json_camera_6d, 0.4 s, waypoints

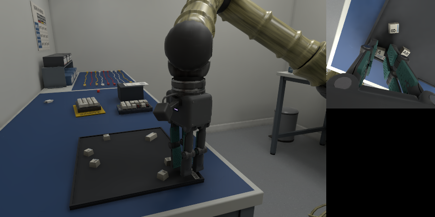R 50 109 462, 1 96 29, -50 -24 83, 24. Camera 1129, -1 -96 -28
{"arm": {"position": [0.050, 0.109, 0.462], "rotation": [-0.865, 0.155, -0.476, -0.501, -0.241, 0.831], "gripper": 0.024}}

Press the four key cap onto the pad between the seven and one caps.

{"arm": {"position": [0.050, 0.110, 0.461], "rotation": [-0.866, 0.155, -0.476, -0.500, -0.240, 0.832], "gripper": 0.000}}
